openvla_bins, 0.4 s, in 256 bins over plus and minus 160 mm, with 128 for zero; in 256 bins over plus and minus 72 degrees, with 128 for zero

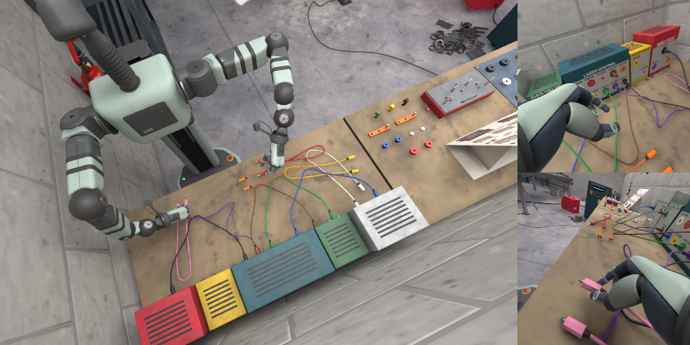R -328 148 1091, 4 -21 98, 99 -14 -7, 3, tips 12 29 104, 13 51 105, 5 37 56, -8 34 50. L 21 -14 903, -49 48 73, -34 -87 36, 12, tips 12 -22 104, 13 -57 105, 6 -36 62, -8 -34 55. Base. Camera 1092, -8 -35 -93

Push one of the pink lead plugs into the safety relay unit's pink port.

132 131 103 128 128 128 0 128 128 128 128 128 128 128 128 127 128 129 127 128 128 128 128 128 128 39 128 128 128 128 128 128 128 128 128 128 128 128 128 128 128
